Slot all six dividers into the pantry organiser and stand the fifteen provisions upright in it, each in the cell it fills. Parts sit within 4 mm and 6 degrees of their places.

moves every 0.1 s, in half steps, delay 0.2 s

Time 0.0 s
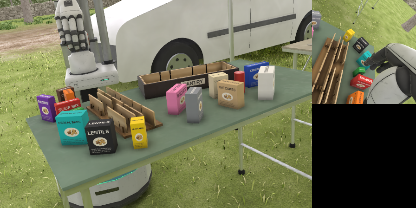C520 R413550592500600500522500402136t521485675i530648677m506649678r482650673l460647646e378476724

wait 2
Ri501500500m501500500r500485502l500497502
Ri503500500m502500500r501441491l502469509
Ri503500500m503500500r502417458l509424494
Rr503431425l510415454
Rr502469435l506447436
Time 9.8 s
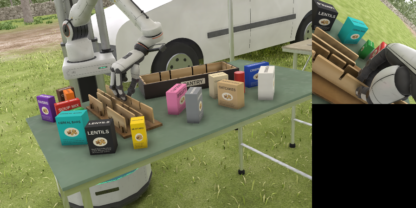C520 R455605566489599495413488452001t521556676i534578678m509579677r486560580l469559573e428490656

R499480501
hold
hold
hold
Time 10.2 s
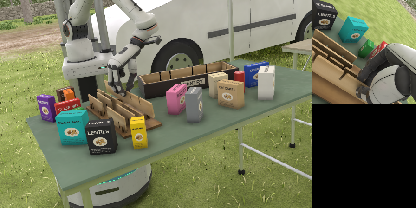C520 R455601566493600497413493451001t521556676i533578677m509578677r486561579l469559572e427487657

R499488501
R499478501
R500454503
R504436507500496500500
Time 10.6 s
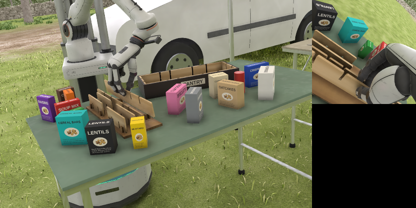C520 R455599566493600497413492451001t521556676i533578677m509578677r485561579l469559572e426487658

R518424519499490499500
R533424532499482499500
R550434547500474500500
R561452558500468500500
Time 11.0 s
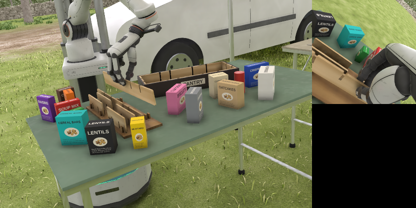C520 R458586569494600496416493446001t521556676i533578677m509578677r485561579l469559572e423479665

R569468564497464500500
R572480567497462500500
R575490567499462499500
R576494568499462499500
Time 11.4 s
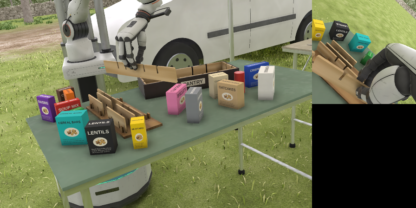C520 R472577581495600493432491427001t521556676i533578677m509578677r485561579l469559572e422473676

R576494568499460499500
R575494567497460500500
R576494568497462500500
R575498570499462499500
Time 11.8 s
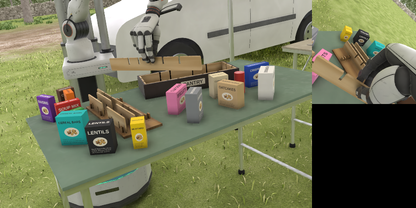C520 R490575596497599490457490410001t521556676i533578677m509578677r485561579l469559572e422470684

R575502567497460500500
R575506567497460500500t500517494
R575512567497462500500
R573516566497462500500
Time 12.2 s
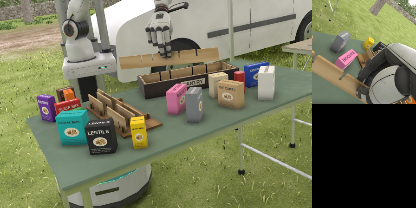C520 R507576611499599486486486402001t521556676i533578677m509578677r485561579l469559572e424469690

R565522560497466500500
R554526551499472501500
R536526532500480500500
R518520516500490497500
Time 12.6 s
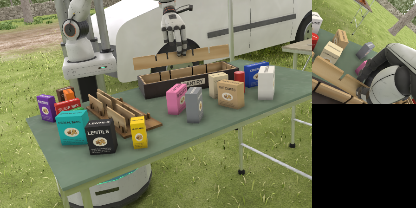C520 R523580624501599484512484402001t521556676i533578677m509578677r485561579l469559572e428471694

R504510504500496497500
hold
hold
hold
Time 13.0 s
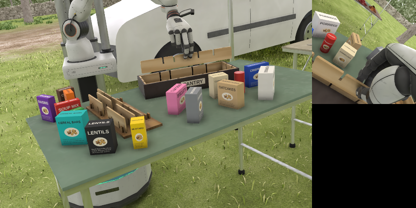C520 R527584628502599483520483403001t521556676i533578677m509578677r485561579l469559572e430471694

hold
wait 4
R499502499
R499506499
R500512500
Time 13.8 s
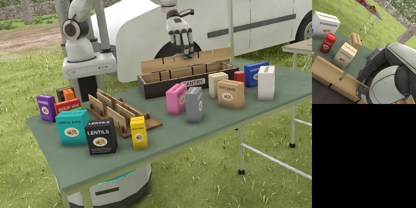C520 R527584627502599484520483403001t521556676i533578677m509578677r485561579l469559572e430472694

R499518501500502500500
R500522500
R500520500501502499500
R497514500
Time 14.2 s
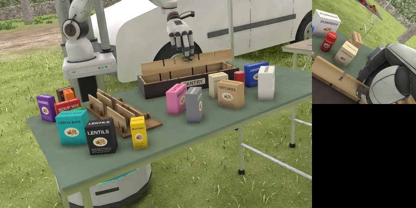C520 R528588627502599484519484403001t521556676i533578677m509578677r485561579l469559572e432473693

R497508500
hold
hold
hold
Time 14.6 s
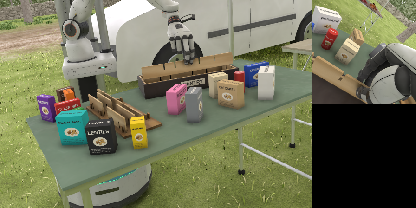C520 R528592627502599484518484403001t520556676i533578677m509578677r485561579l469559572e433474693

hold
R499500501501500501500
R499502501
R499506501
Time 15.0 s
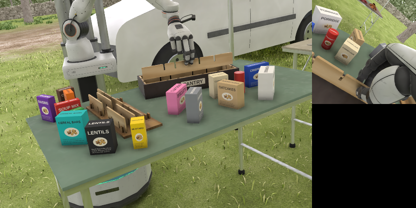C520 R528592627502599485518485403001t520556676i533578677m509578677r485561579l469559572e434474693

R499510501
R499512501
R497512500
R497508500
